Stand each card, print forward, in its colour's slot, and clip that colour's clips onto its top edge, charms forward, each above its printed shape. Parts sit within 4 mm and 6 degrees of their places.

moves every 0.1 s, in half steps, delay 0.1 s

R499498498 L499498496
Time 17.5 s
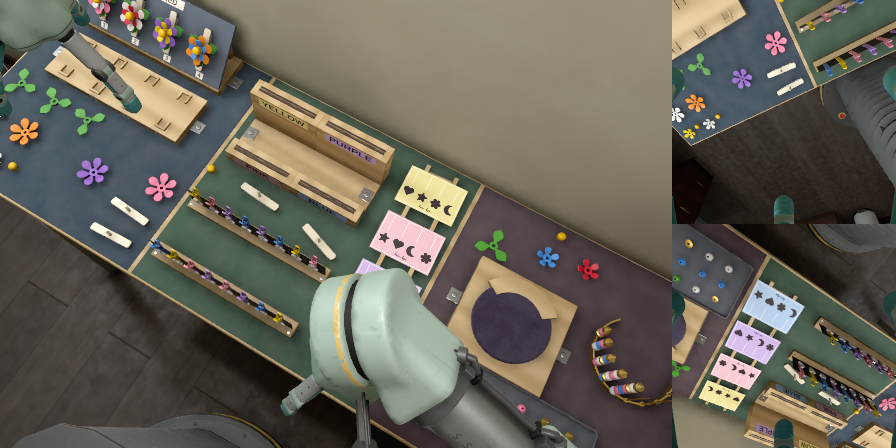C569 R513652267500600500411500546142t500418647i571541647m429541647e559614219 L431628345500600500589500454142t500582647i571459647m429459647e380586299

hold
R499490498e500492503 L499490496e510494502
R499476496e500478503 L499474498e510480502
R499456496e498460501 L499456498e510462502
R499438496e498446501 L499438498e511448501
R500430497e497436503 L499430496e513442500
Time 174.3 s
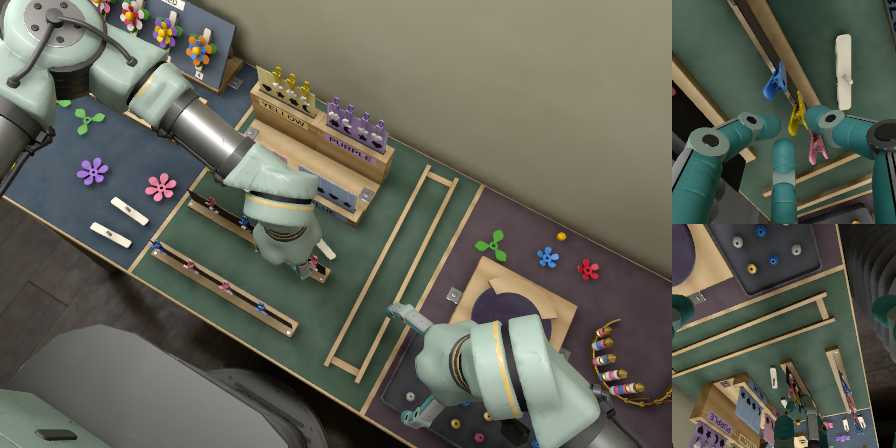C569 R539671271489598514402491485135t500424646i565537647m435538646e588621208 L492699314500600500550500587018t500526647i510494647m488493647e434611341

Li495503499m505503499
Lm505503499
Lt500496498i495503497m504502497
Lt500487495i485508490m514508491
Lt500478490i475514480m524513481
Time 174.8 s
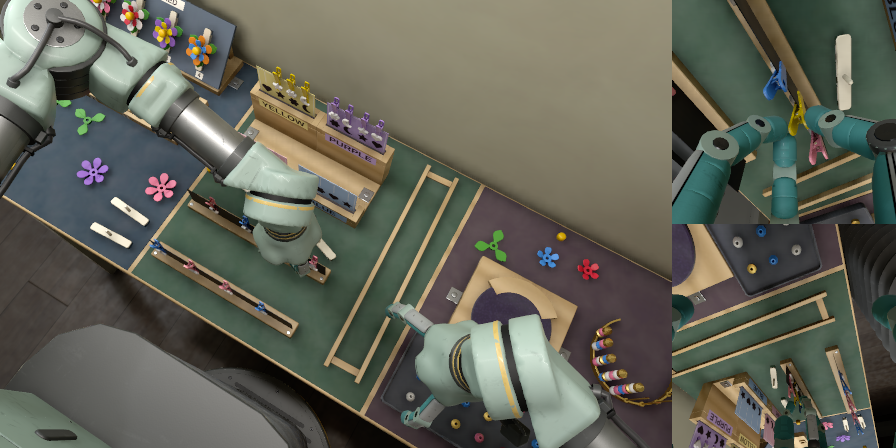C569 R539671271489598514402491485135t500424646i565537647m435538646e588621208 L492699314500600500550500587010t500525647i505498647m493497646e434611341

Lt500472485i468517470m531516472
Lt500474486
hold
Lm530514474
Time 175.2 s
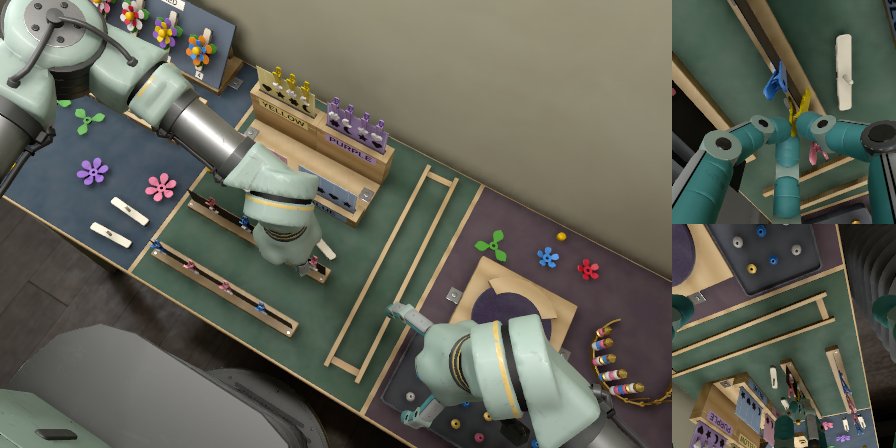C569 R539671271489598514402491485135t500424646i565537647m435538646e588621208 L492699314500600500550500587003t500518644i504500645m494500645e434611341

hold
hold
L496476498
L496452498
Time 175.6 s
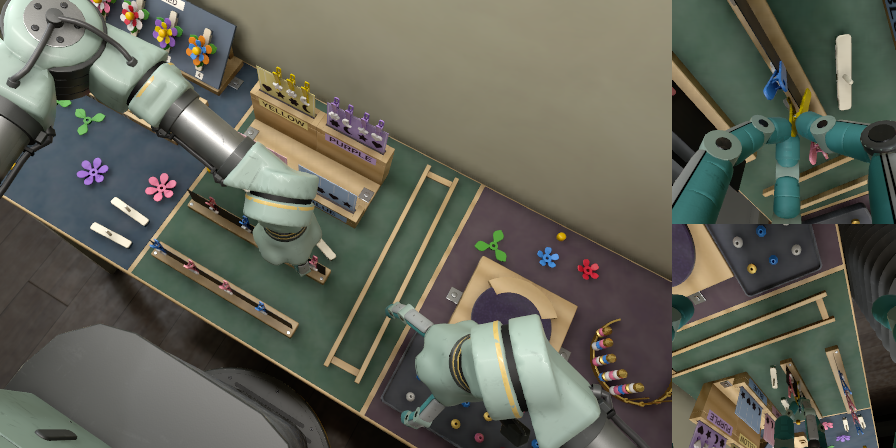C569 R539671271489598514402491485135t500424646i565537647m435538646e588621208 L492699314500600500550500587002t500518644i504501645m494500645e434611341

L495414504
L493394513
L482394545
L469412579
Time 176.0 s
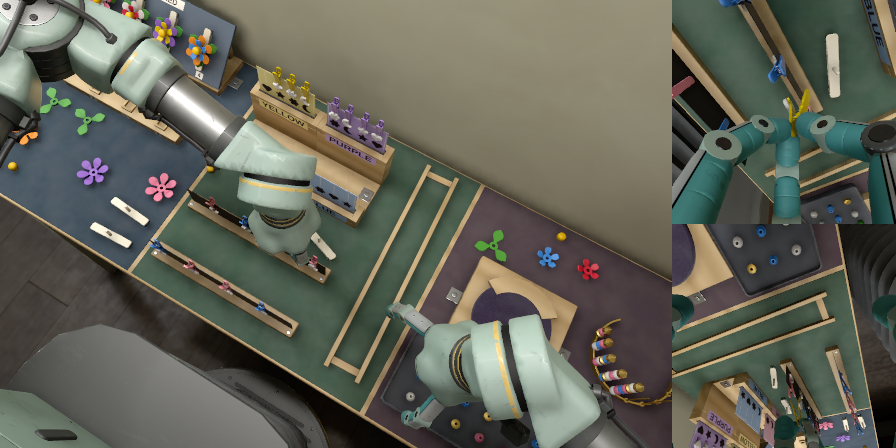C569 R539671271489598514402491485135t500424646i565537647m435538646e588621208 L491686315500600501550499587002t500518644i504501645m494500645e432604342

L459432611
L453446626498498501500
L451454630
L449456631501498502500
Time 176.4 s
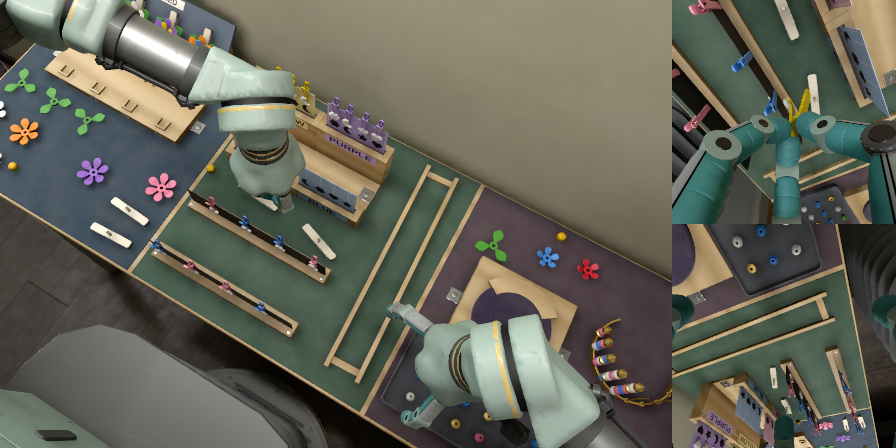C569 R538671271489598514402491485135t500424646i565537647m435538646e588621208 L485675332500600500549500587002t500518644i504501645m494500645e420595343

L451456630
L452456631
L454456630
L456458631501500502500
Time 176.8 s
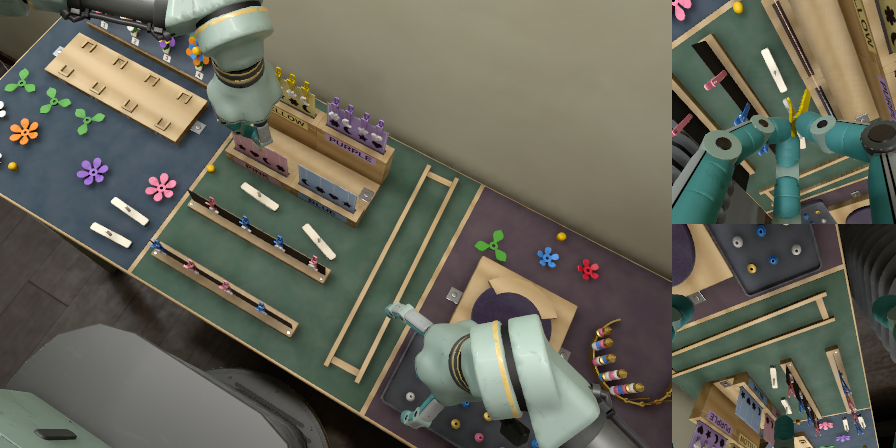C569 R538671271489598514402491485135t500424646i565537647m435538646e588621208 L477668354500600500549500587002t500518644i504501645m494500645e410592344

L472466628
L494476623
L516488603
L526496577
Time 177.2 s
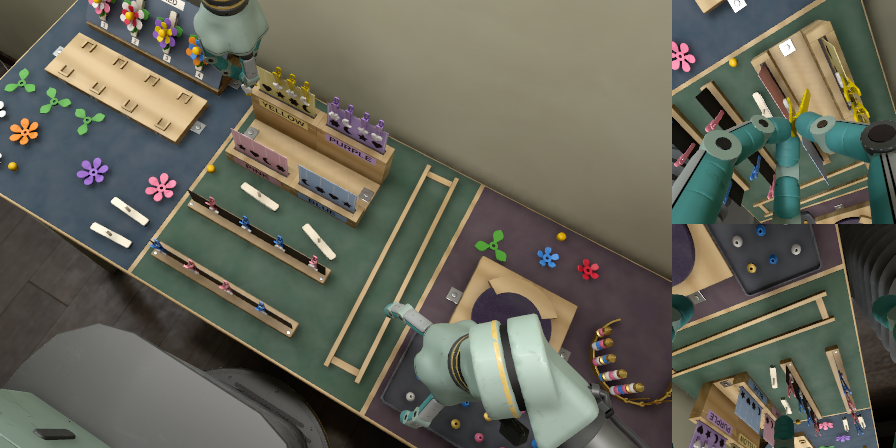C569 R538671271489598514402491485135t500424646i565537647m435538646e588621208 L473663375499600500549500587002t500518644i504501645m494500645e410590344

L522500544
hold
L501498504
hold
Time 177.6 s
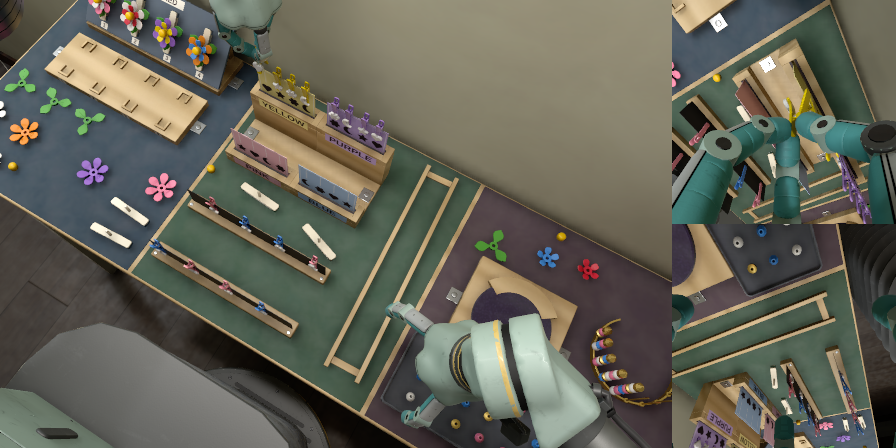C569 R539671271489598514402491485135t500424646i565537647m435538646e588621208 L477663383499600500549500587002t500518644i504501645m494500645e419593343

L496498498502500499500
hold
hold
hold
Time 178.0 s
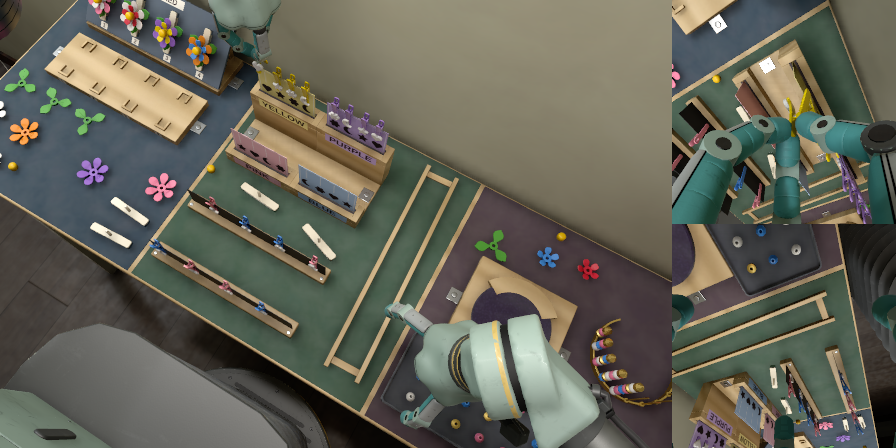C569 R538671271489598514402491485135t500424646i565537647m435538646e588621208 L477663383499600501549500587002t500518644i504501645m494500645e419593343

L501502502501500502500
L502506506
L503518507
L501528504501502502500
L500538500
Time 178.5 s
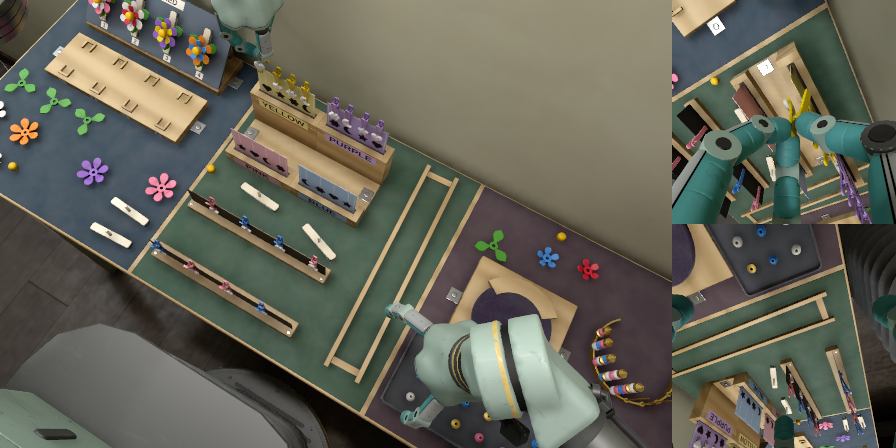C569 R538671271489598514402491485135t500424646i565537647m435538646e588621208 L477665384498600501549500587002t500518644i504501645m494500645e421594343

L497540500
L497538500
L497530500
L499522498
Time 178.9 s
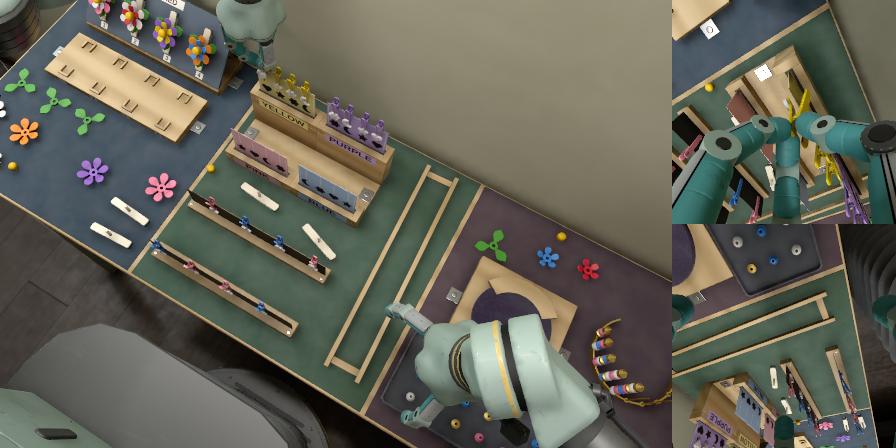C569 R539671271489598514402491485135t500424646i565537647m435538646e588621208 L478671385498600502550500587002t500518644i504501645m494500645e422598344

L499514498
L499508498
hold
hold
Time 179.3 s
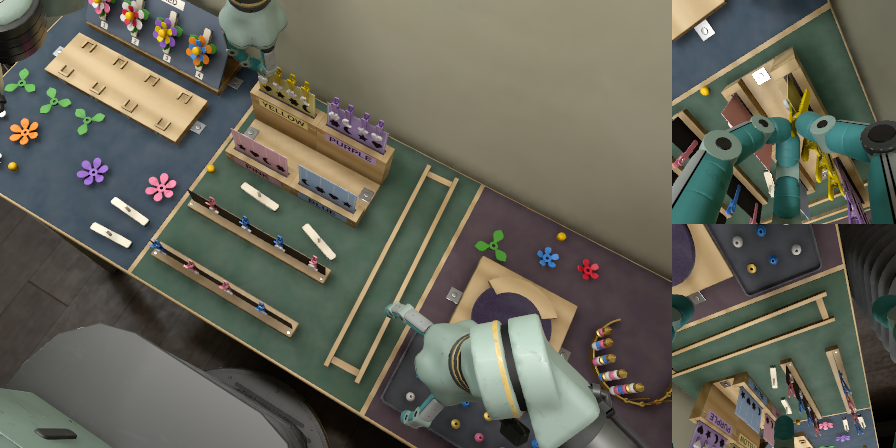C569 R538671271489598514402491485135t500424646i565537647m435538646e588621208 L478674385498600502550500587002t500518644i504501645m494500645e422600344

hold
Lt500484492i475512480m524511482
L497496500t500494498i491504495m509504495
Lt500501500i501500500m499500500
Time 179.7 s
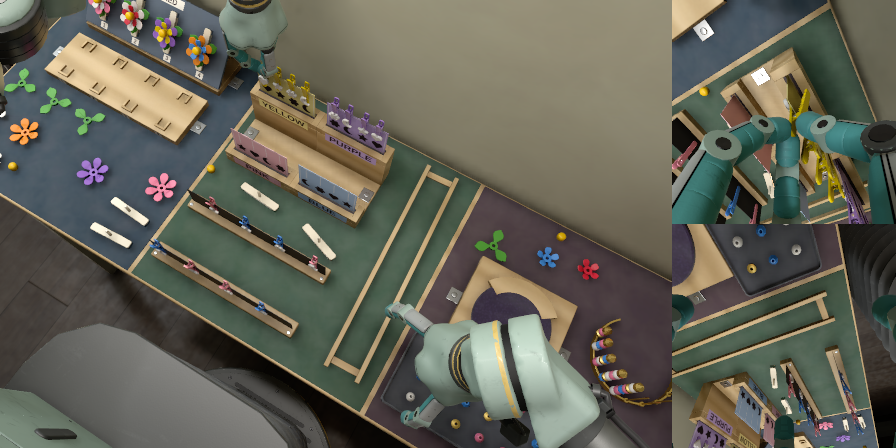C569 R538671271489598514402491485135t500424646i565537647m435538646e588621208 L478675385498600502550500587003t500519644i504500646m494500645e422600344

Lt500501499i502500499m498500499
Lt500500498i502500499m498500499
L497498497t500501499i503500499m497499499
L495498494t500512501i519489500m483489501
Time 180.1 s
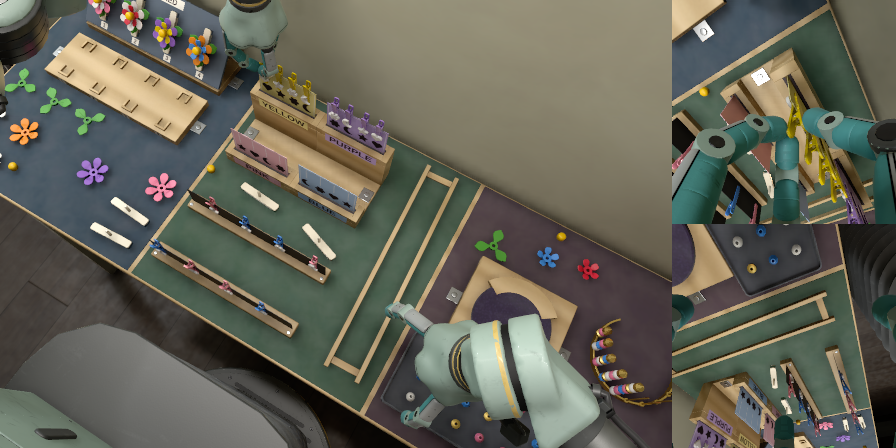C569 R539671271489598514402491485135t500424646i565537647m435538646e588621208 L478675385498600502550500587010t500524645i507498646m491498645e422600344

L493498488t500518501i526484499m479486501
L490498488t500514501i520487500m484488501
L491496489t500504501i509493501
L492496491t500496500i501499501
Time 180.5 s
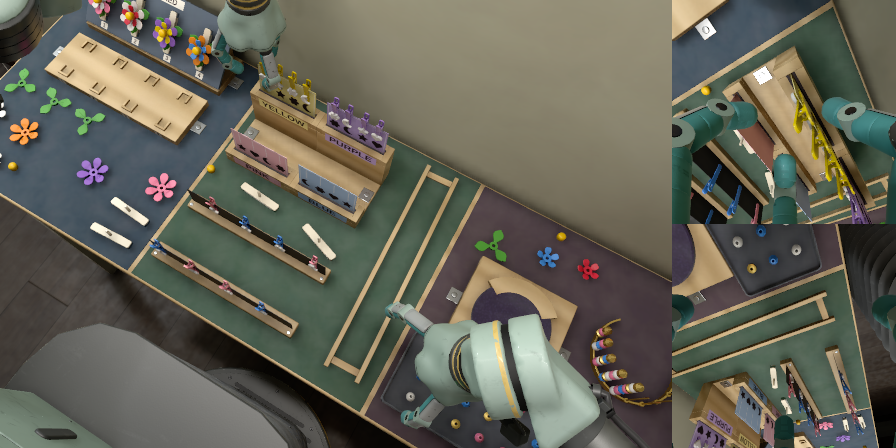C569 R539671271489598514402491485135t500424646i565537647m435538646e588621208 L477675384498600502550500587052t500540646i528484646m473485646e421600344

Lt500493501
L497494497t500494500
L499490498i499500500
L499472496
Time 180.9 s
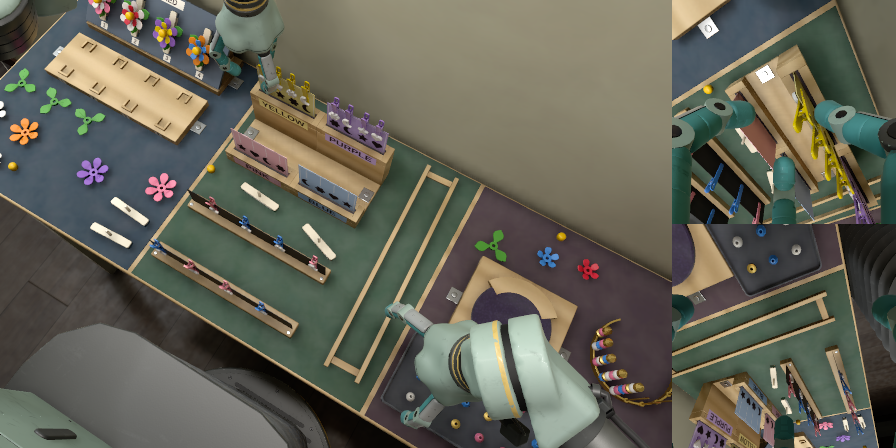C569 R538671271489598514402491485135t500424646i565537647m435538646e588621208 L477675383498600502550500587048t500533647i528484646m472484646e420600344

L496460483
L491472448
L487500410499500498500
L482526383
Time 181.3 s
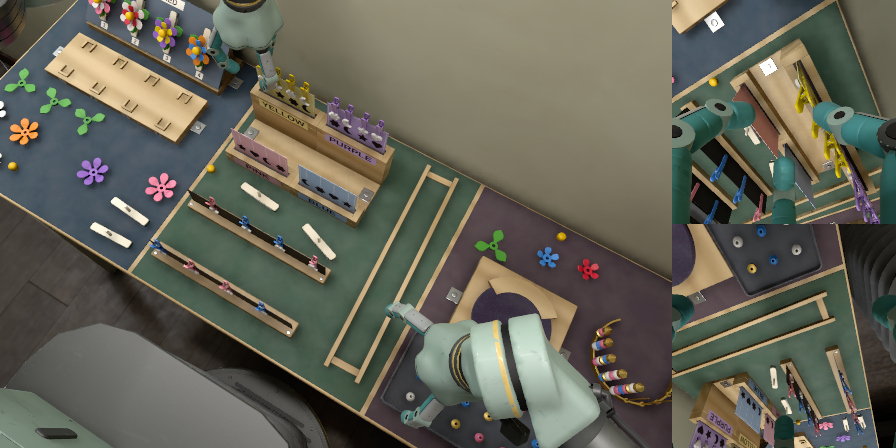C569 R539671271489598514402491485135t500424646i565537647m435538646e588621208 L477670379498600502550499587048t500532647i528484646m472484646e418596344

L481538371
L481540369
L481542369499500498500
L481542369
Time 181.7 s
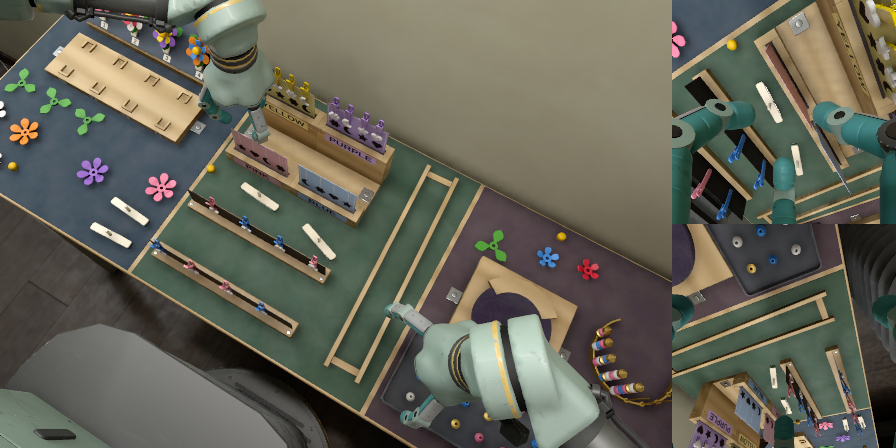C569 R538671271489598514402491485135t500424646i565537647m435538646e588621208 L475675362498600502550499587048t500532647i527484646m472484646e409596345

L482542370497500497500e493520503
L481542371e500520503
L482546376
L484562397497500500500
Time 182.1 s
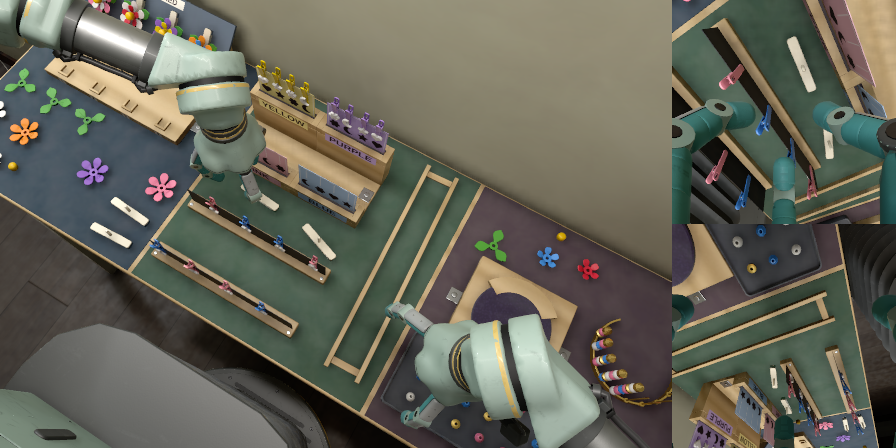C569 R538671271489598514402491485135t500424646i565537647m435538646e588621208 L472684338500600501550499587048t500532647i527484646m472484646e407598346

L489574426
L493574459
L496562483
L496538495
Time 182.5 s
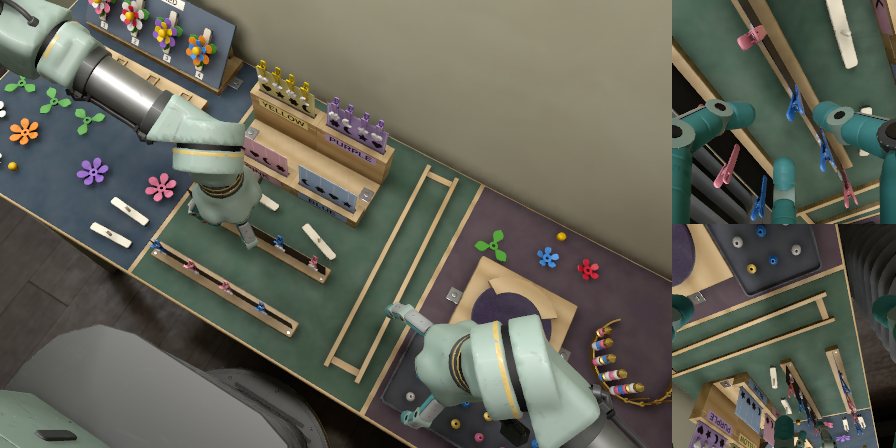C569 R539671271489598514402491485135t500424646i565537647m435538646e588621208 L471695326500600500550500587048t500532647i527484646m472484646e410606346

hold
hold
hold
hold
Lt500496500i497502500m503501500
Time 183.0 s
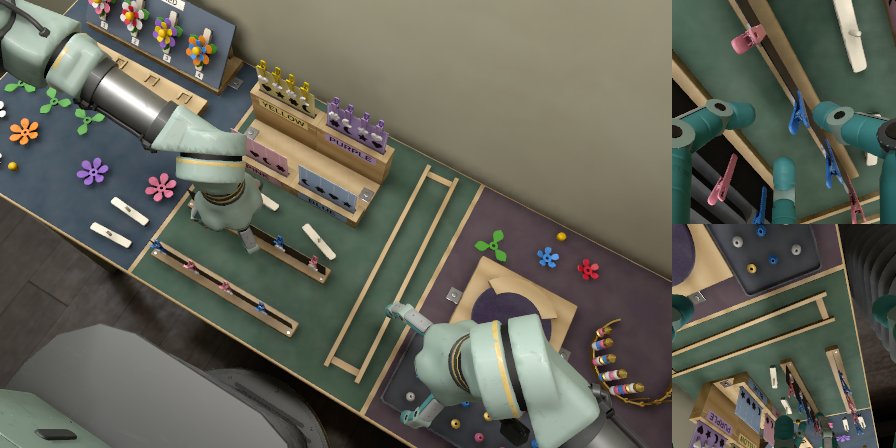C569 R538671271489598514402491485135t500424646i565537647m435538646e588621208 L470699326500600500550500587048t500532647i527484646m472484646e410610346

Lt500495500i496502500m503502500
Lt500495500i496502500m503502500
Lt500495500i496502500m503502500
Lt500495500i496502500m503502500
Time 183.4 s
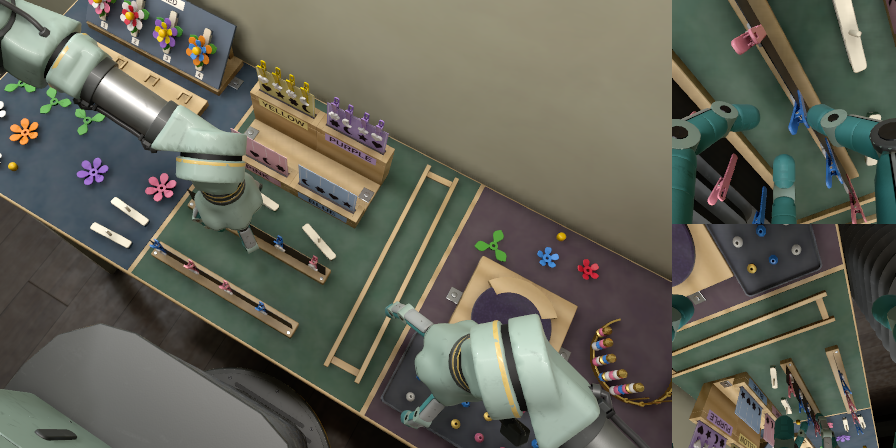C569 R539671271489598514402491485135t500424646i565537647m435538646e588621208 L470699326500600500550500587040t500527647i524486646m475486646e410610346

Lt500497500i496502500m503502500
Lt500500499i496503500m503502500
Lt500501499i496503500m503502500
Li496503500m503502500
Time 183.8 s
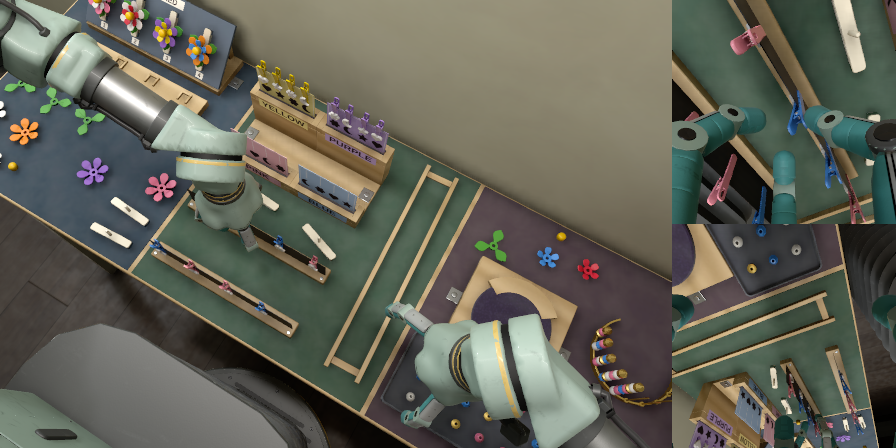C569 R539671271489598514402491485135t500424646i565537647m435538646e588621208 L471699326500600500550500587033t500526647i519489646m478488646e410610346

Li496502500m503502500
L497498497i496502500m503502500
Li496502500m503502500
Lt500500501i496502500m504502500
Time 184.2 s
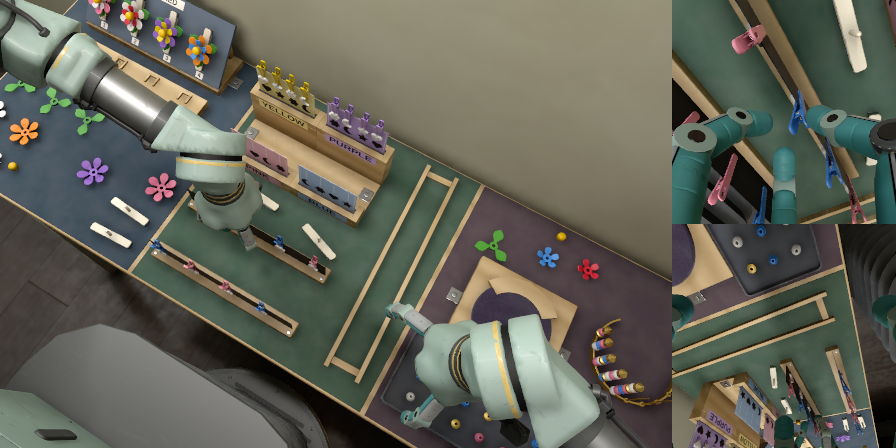C569 R539671271489598514402491485135t500424646i565537647m435538646e588621208 L470699326500600500550500587027t500527646i515491647m482490646e410610346

Lt500500501i496502500
Lt500501500i496503500m504502500
Lt500500499i496503500m504502500
Li496503500
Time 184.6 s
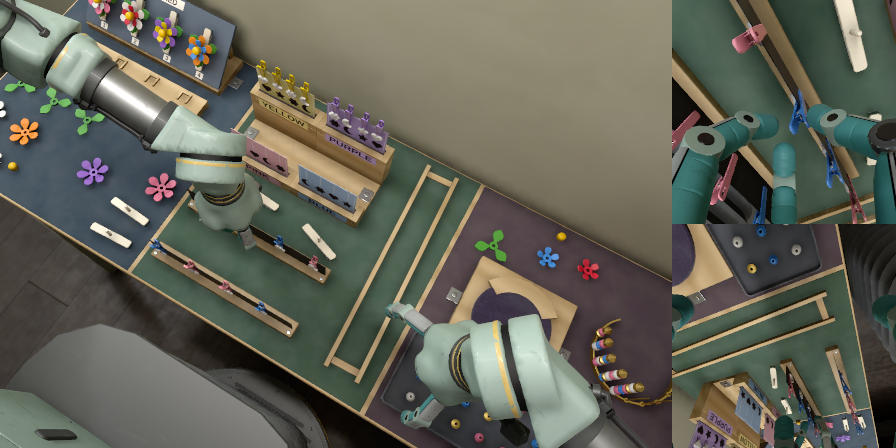C569 R539671271489598514402491485135t500424646i565537647m435538646e588621208 L470699326500600500550500587022t500527647i511493647m485492646e410610346

Li495502500m504502501
Li495502500m504502500
Li496502500m504502500
Lm505503500
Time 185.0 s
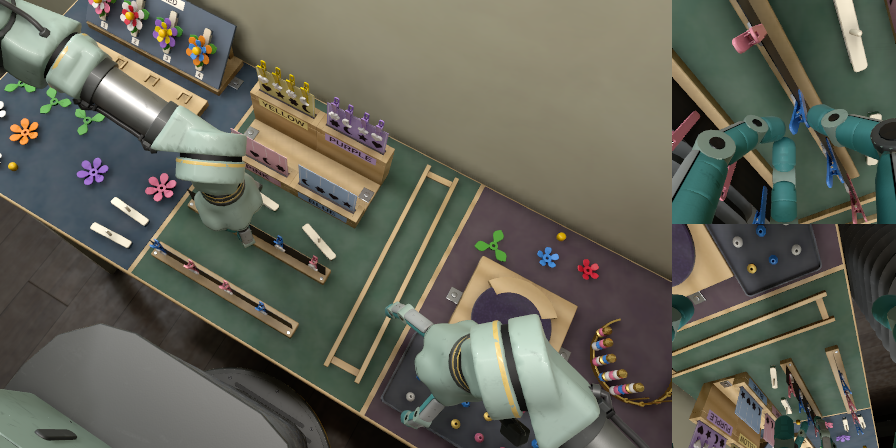C569 R539671271489598514402491485135t500424646i565537647m435538646e588621208 L470699326500600500550500587014t500527646i506496647m490494647e410610346

Lm504502500
Lm505503499
Lt500497500i494503497m505503497
Lt500488496i483509489m515508490
Lt500478490i472515477m525514479
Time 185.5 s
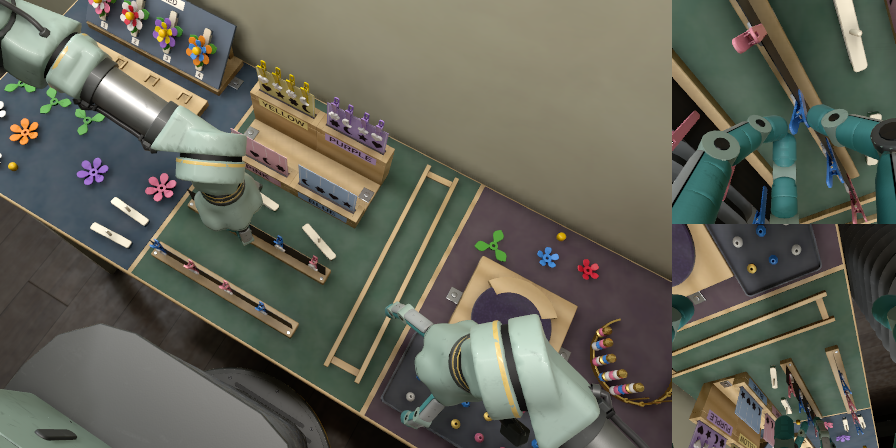C569 R539671271489598514402491485135t500424646i565537647m435538646e588621208 L470699326500600500550500587012t500527646i506498648m493496647e410610346

Lt500473486i467517469m532516471
Lt500476487m531515472
Lm531514473
Lt500480489i467515470
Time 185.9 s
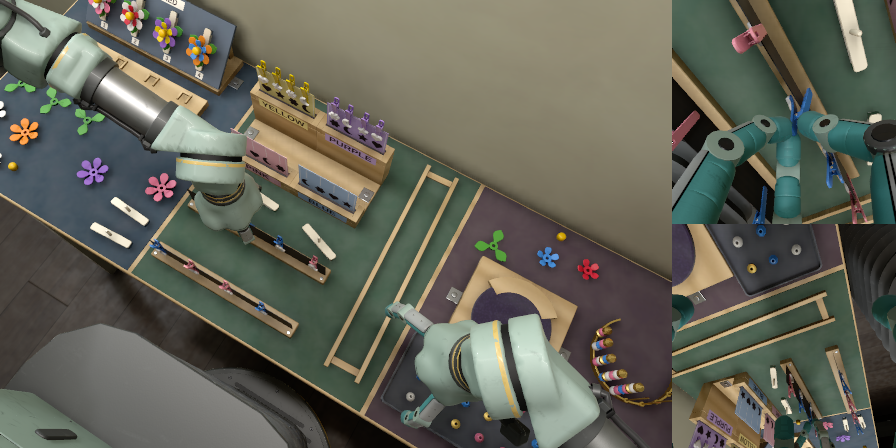C569 R539671271489598514402491485135t500424646i565537647m435538646e588621208 L470699326500600500550500587003t500519644i504502646m494501645e410610346

hold
L497492500
L497474500
L497450500
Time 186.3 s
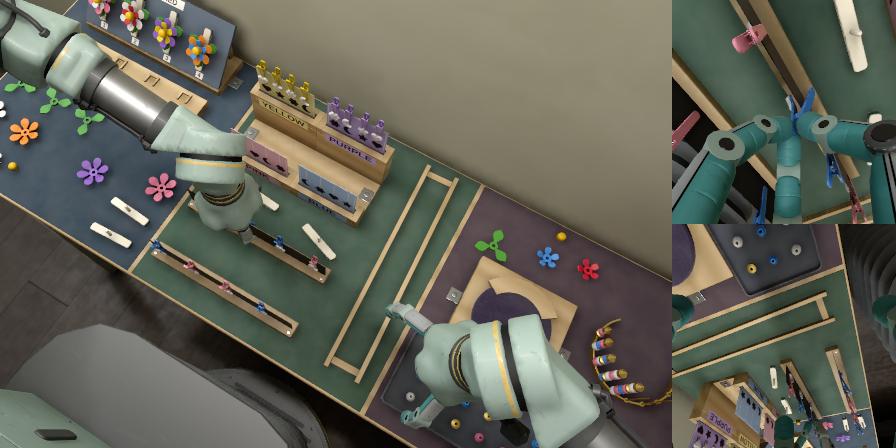C569 R539671271489598514402491485135t500424646i565537647m435538646e588621208 L470699326500600500550500587003t500519644i504502646m494501645e410610346

L502420499
L513404497
L546410496
L581432496
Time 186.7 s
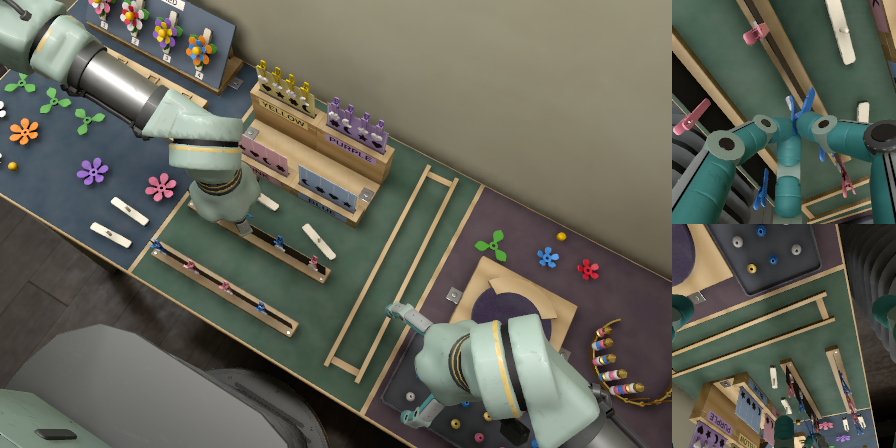C569 R538671271489598514402491485135t500424646i565537647m435538646e588621208 L471689326500600500550500587003t500519644i504502646m494501645e409603346

L613458496500498500500
L628474496501498502500
L633484495
L629488504501498502500
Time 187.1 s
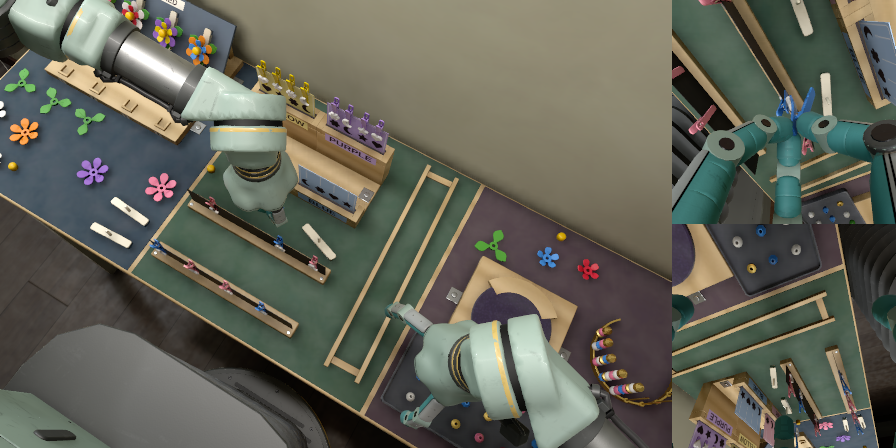C569 R539671271489598514402491485135t500424646i565537647m435538646e588621208 L486680326499600500549500587003t500519644i504502646m494501645e422598344

L614492523
L593496545
L567500557
L543502553
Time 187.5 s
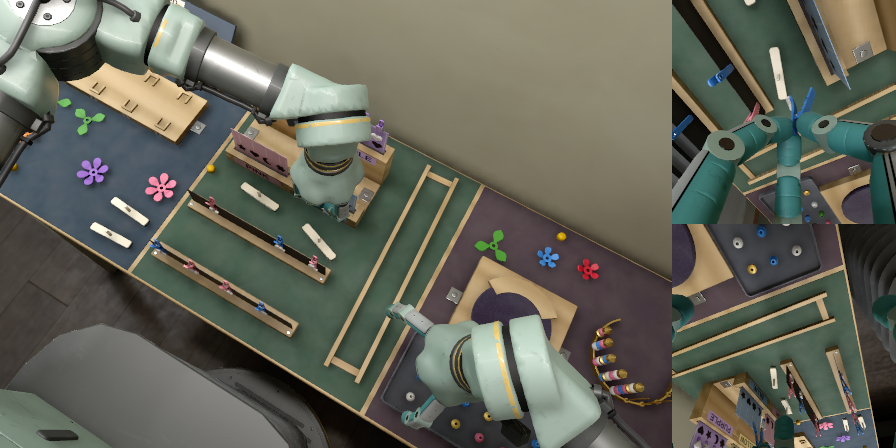C569 R539671271489598514402491485135t500424646i565537647m435538646e588621208 L507679329498600501548500588003t500519644i504502646m494501645e440599338

L521502535
hold
hold
L497496500
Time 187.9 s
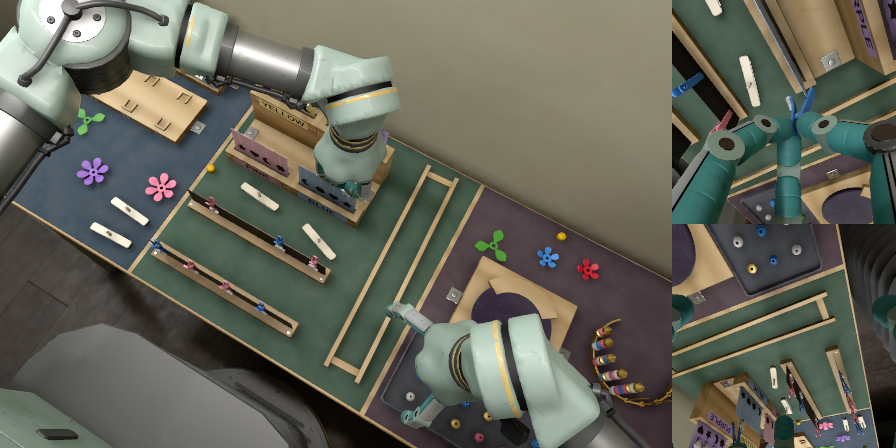C569 R539671271489598514402491485135t500424646i565537647m435538646e588621208 L513679336498600500548501588003t500519644i504502646m494501645e445601336

L496496498502500499500
hold
hold
L497502500501500502500
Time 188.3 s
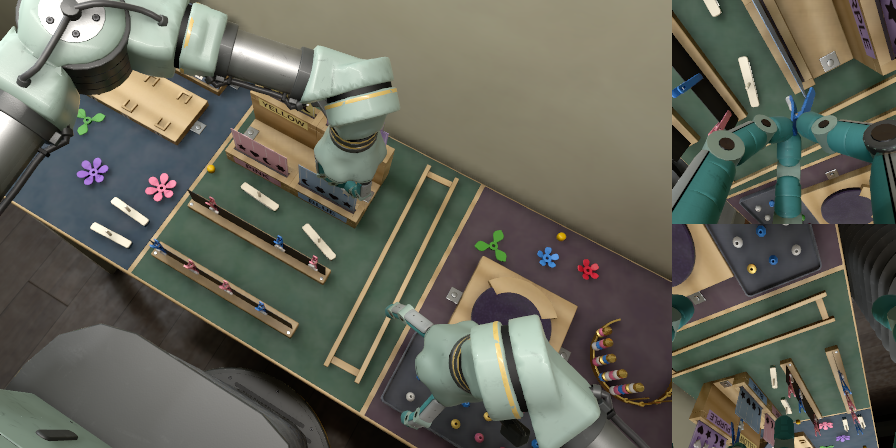C569 R539671271489598514402491485135t500424646i565537647m435538646e588621208 L513679336499600501548500587003t500519644i504502646m494501645e445601336

L497508503
L497520503
L498530501501500502500
L498538501
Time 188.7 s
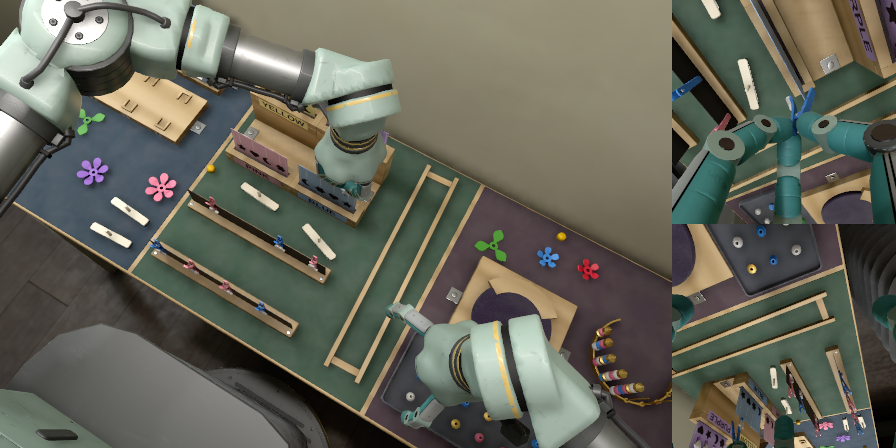C569 R539671271489598514402491485135t500424646i565537647m435538646e588621208 L512680336498600502548500588003t500519644i504502646m494501645e445602336

L500540503
L500536503
L498530501
L497522500
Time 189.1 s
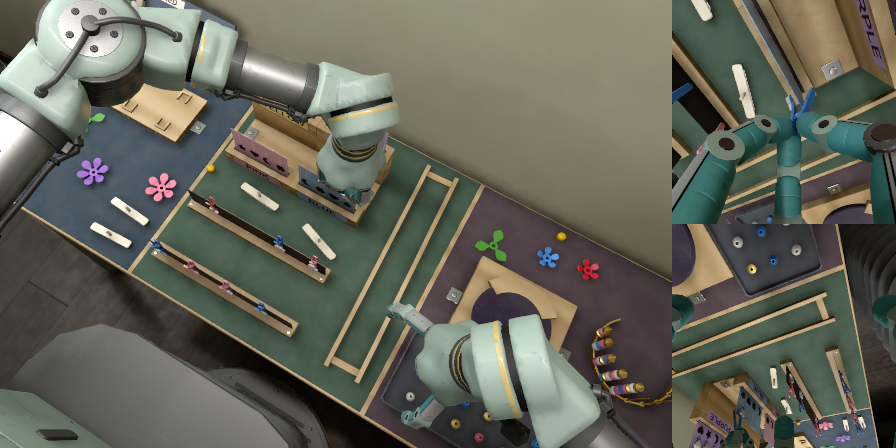C569 R539671271489598514402491485135t500424646i565537647m435538646e588621208 L513687337497600502548500588003t500519644i504502646m494501645e447606336

L497514500
L497508500
hold
hold
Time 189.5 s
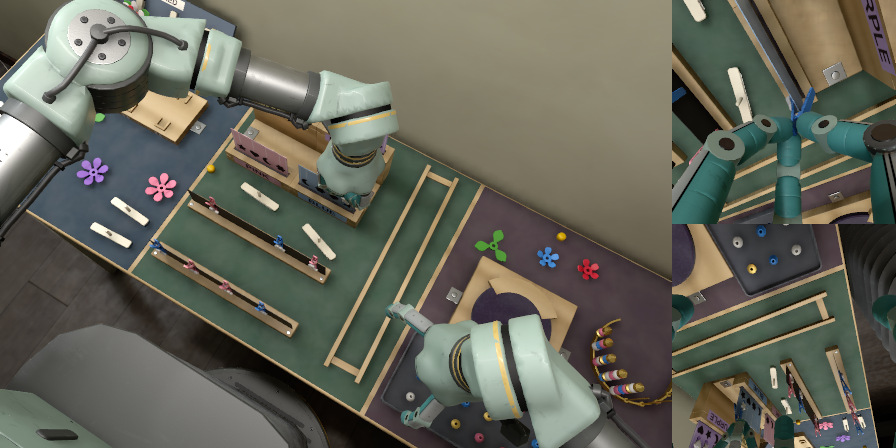C569 R539671271489598514402491485135t500424646i565537647m435538646e588621208 L513690337497600502548500588003t500519644i504502646m494501645e447608335

hold
Lt500485493i474512479m524510481
Lt500495498i490504494m509504495
L496496498t500501500i501500500m499500500
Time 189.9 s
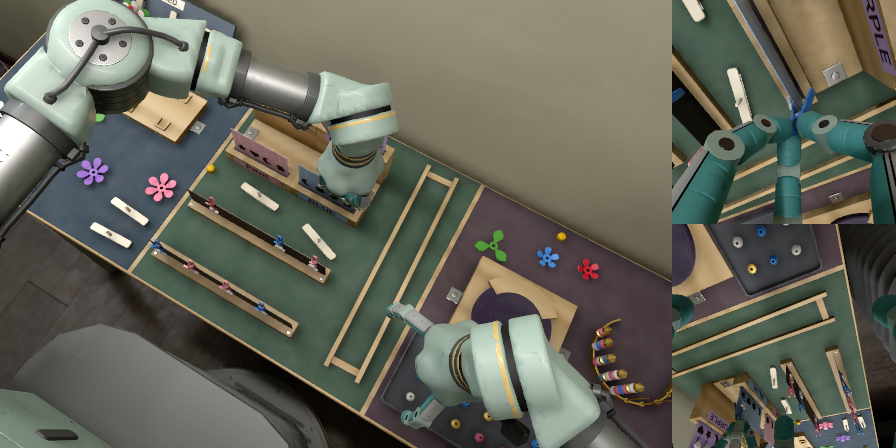C569 R539671271489598514402491485135t500424646i565537647m435538646e588621208 L513691337497600502548500587004t500520644i504502646m494501645e447609335

Lt500501499i502499500m498499500
Lt500499498i502500499m498500499
Lt500501499i503500499m497499499
Lt500513501i518490499m484489501
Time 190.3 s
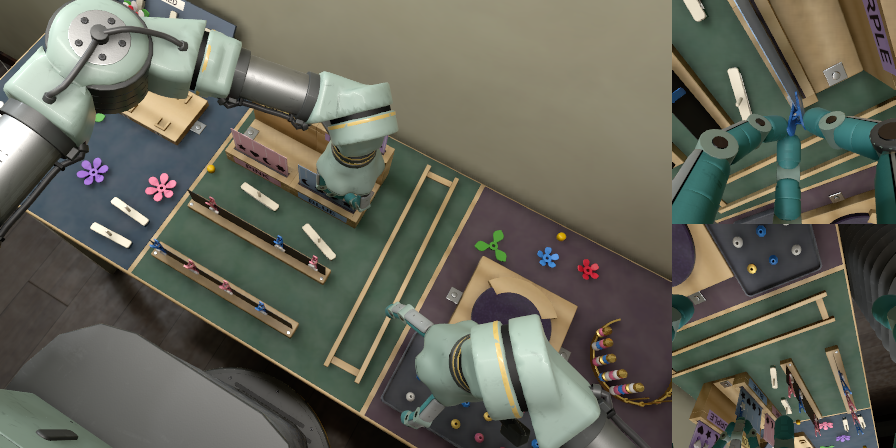C569 R539671271489598514402491485135t500424646i565537647m435538646e588621208 L513691337497600502548500588010t500524644i506498646m491499645e447609335

Lt500519501i527484498m482486501
Lt500516501i522485499
Lt500504501i510492501m492493501
Lt500496501i501498502
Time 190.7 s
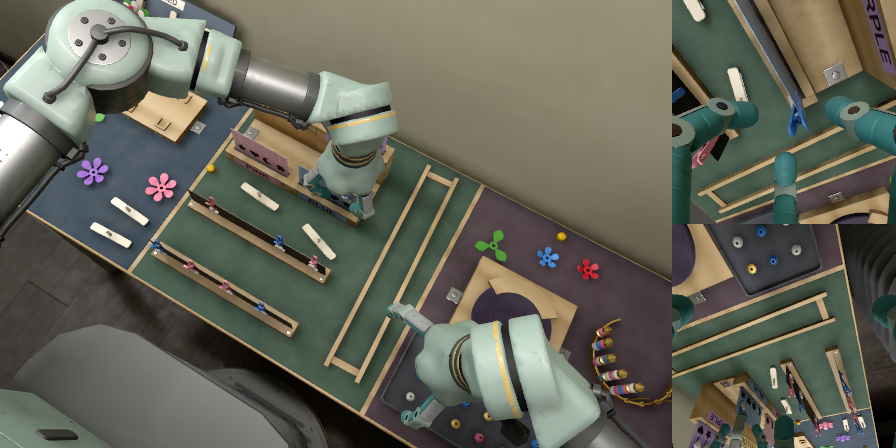C569 R539671271489598514402491485135t500424646i565537647m435538646e588621208 L513691337497600502548500587052t500542646i529485645m475487646e447609335

Lt500493501
Lt500493500m499499500
Lt500494500
Li499500500
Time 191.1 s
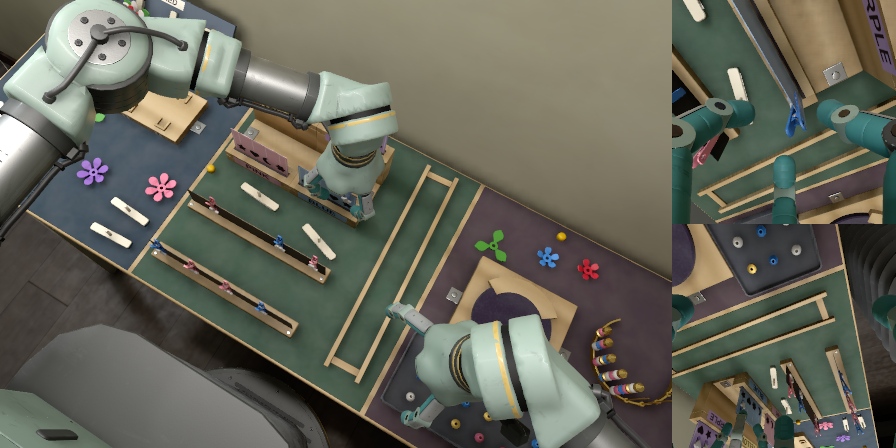C569 R539671271489598514402491485135t500424646i565537647m435538646e588621208 L513691337497600502548500587049t500534646i528484647m473485647e447609335

L496498498
L495498497
hold
hold
L497494500
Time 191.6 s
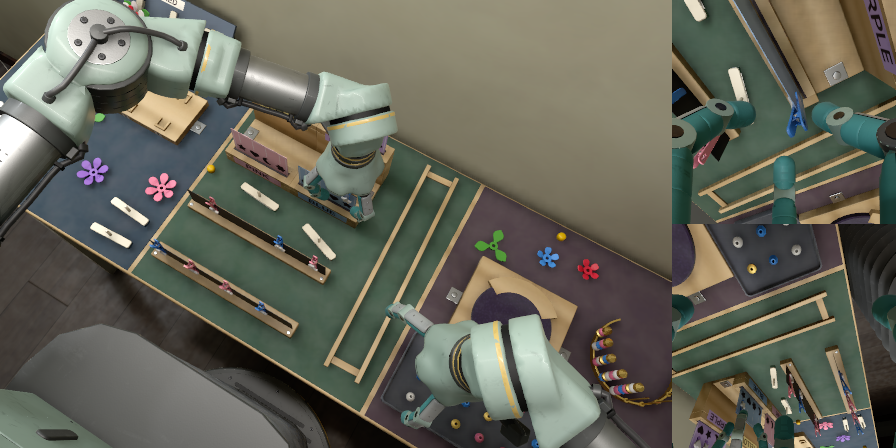C569 R539671271489598514402491485135t500424646i565537647m435538646e588621208 L513691337497600502548500587047t500531646i528484647m473485647e447609336

L497488500
L494468492
L484454480
L460458447499500498500
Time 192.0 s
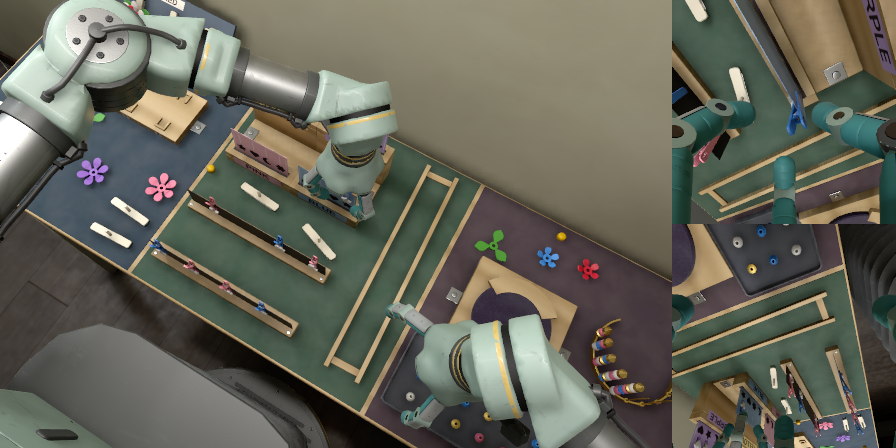C569 R539671271489598514402491485135t500424646i565537647m435538646e588621208 L513689337497600502548500588047t500531646i528484647m473485647e447608336

L433478418
L415498392
L408504384499500498500e454488519
L407506379499502498500
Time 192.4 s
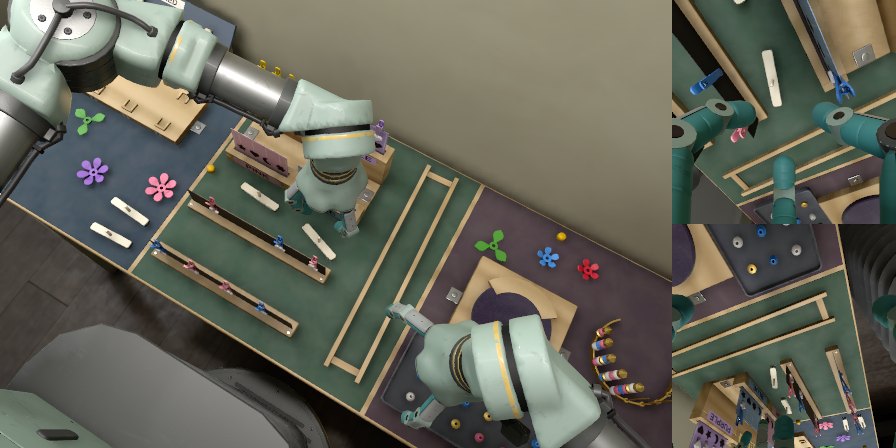C569 R539671271489598514402491485135t500424646i565537647m435538646e588621208 L505685326498600502548499588047t500531646i528484647m473485647e440603338

L407508379
L407508379497502500500
L408512384496500498500
L421532399
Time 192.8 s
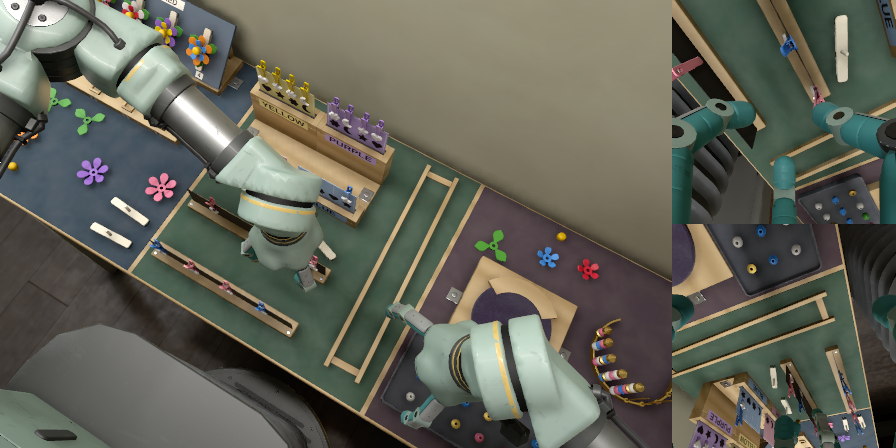C569 R539671271489598514402491485135t500424646i565537647m435538646e588621208 L490686306499600502549499587047t500531646i528484647m473485647e435602340

L437554420
L461566449
L480560475
L491540492500502500500
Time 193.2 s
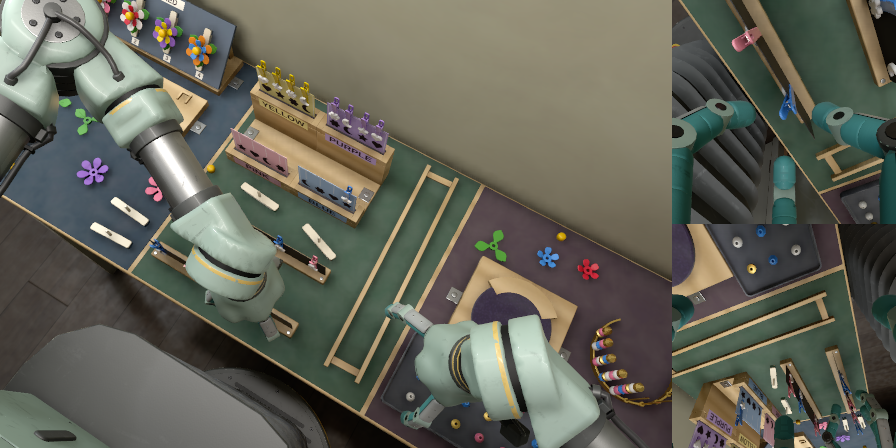C569 R538671271489598514402491485135t500424646i565537647m435538646e588621208 L480692293500600500549500587047t500531646i528484647m473485647e436610340

L496520498
hold
hold
hold
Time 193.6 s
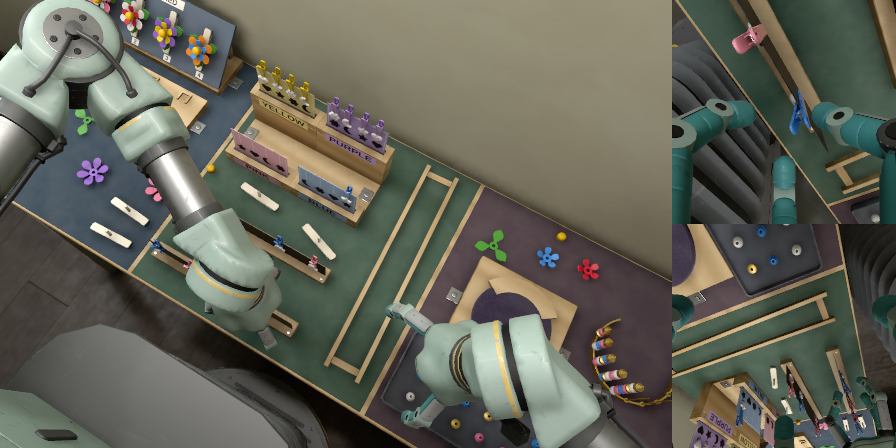C569 R539671271489598514402491485135t500424646i565537647m435538646e588621208 L479699291500600500550500587047t500531646i528484647m473485647e437614340

Lt500496500i496502500m504502500
L497496500i495503500
Lt500495500i495503500m504502500
Lt500495500i495503500m504502500
L497498500t500495500i495503500m504502500
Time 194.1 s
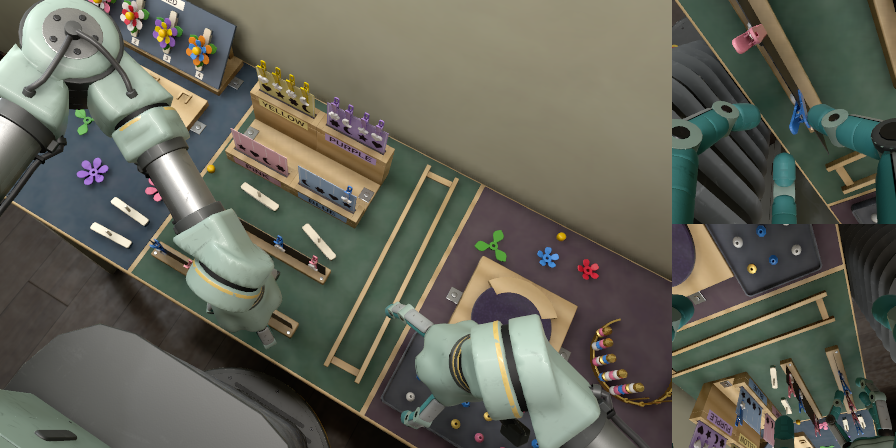C569 R539671271489598514402491485135t500424646i565537647m435538646e588621208 L479699291500600500550500587039t500527646i524487647m476486647e437614340

Lt500501500i495503500m504502500
Li495503500m504502500
Li495503500m504502500
Li495503500m504502500
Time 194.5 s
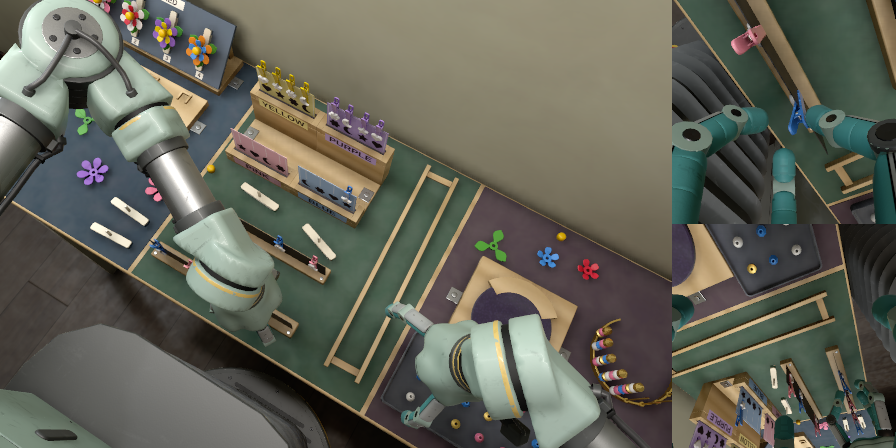C569 R539671271489598514402491485135t500424646i565537647m435538646e588621208 L479699291500600500550500587031t500527647i518490647m480489647e437614340

Li494503500m504503500
Li494503500m504503500
Li494503499m505503500
Li494503499m505502500
